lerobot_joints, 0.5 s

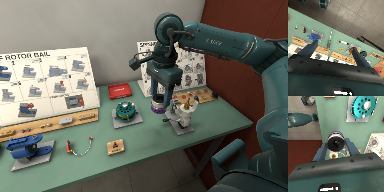R joints 104 62 -83 122 -74 102 -30, 363 -247 183, 0 0 -100, 100 3 0, 59. L joints -9 132 29 92 133 -102 21, 379 366 354, 0 0 -100, 0 100 0, 110. Torso joints 305. Base. Head -29 38. Camera 105 -41 445, 69 -38 -62, -48 -88 0
{"right_j1.pos": 103.8, "right_j2.pos": 62.3, "right_j3.pos": -83.4, "right_j4.pos": 121.7, "right_j5.pos": -74.4, "right_j6.pos": 102.3, "right_j7.pos": -30.3, "right_grip.pos": 54, "left_j1.pos": -9.0, "left_j2.pos": 131.8, "left_j3.pos": 29.0, "left_j4.pos": 91.6, "left_j5.pos": 132.7, "left_j6.pos": -101.6, "left_j7.pos": 20.5, "left_grip.pos": 100, "t1.pos": 305.1, "forward.pos": 0.0, "left.pos": 0.0, "turn_left.pos": 0.0, "pan.pos": -28.9, "tilt.pos": 38.2}

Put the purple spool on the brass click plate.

{"right_j1.pos": 111.4, "right_j2.pos": 74.1, "right_j3.pos": -81.2, "right_j4.pos": 118.5, "right_j5.pos": -69.9, "right_j6.pos": 112.6, "right_j7.pos": -35.9, "right_grip.pos": 45, "left_j1.pos": -9.0, "left_j2.pos": 131.9, "left_j3.pos": 29.1, "left_j4.pos": 91.3, "left_j5.pos": 132.8, "left_j6.pos": -101.8, "left_j7.pos": 20.4, "left_grip.pos": 100, "t1.pos": 303.6, "forward.pos": 0.0, "left.pos": 0.0, "turn_left.pos": 0.0, "pan.pos": -28.8, "tilt.pos": 38.2}
